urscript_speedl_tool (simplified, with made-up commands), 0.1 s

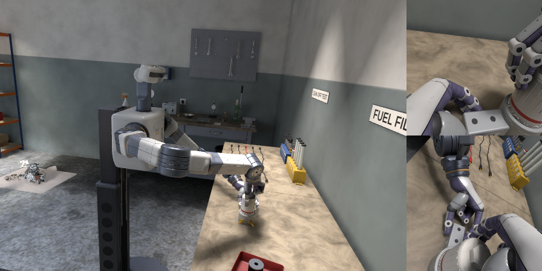R 237 543 1021, -1 100 -1, 42 1 91, 63, tips 15 8 124, 24 85 125, 6 86 125, -10 40 66, -22 39 60. L 251 631 1099, -11 65 -76, -99 0 15, 28, tips 15 -25 124, 24 -67 125, 7 -68 125, -10 -43 56, -22 -41 51. Base. Camera 1531, 2 26 97, 100 -7 0

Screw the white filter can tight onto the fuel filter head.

right: speedl(in_tool([0.005, -0.003, 0.003, 0.01, -0.01, -2.08]), a=5)
right: rq_move(88)
right: set_thumb([0.000, 0.000, 0.000])
right: set_index([0.000, 0.000, 0.000])
right: set_middle([0.000, 0.000, 0.000])
right: set_ring([0.000, 0.000, 0.000])
right: set_little([0.000, 0.000, 0.000])
left: speedl(in_tool([0.000, 0.000, 0.000, 0.00, 0.00, 0.00]), a=5)
left: rq_move(221)
left: set_thumb([0.000, 0.000, 0.000])
left: set_index([0.000, 0.000, 0.000])
left: set_middle([0.000, 0.000, 0.000])
left: set_ring([0.000, 0.000, 0.000])
left: set_little([0.000, 0.000, 0.000])
set_base([0.000, 0.000, 0.00])
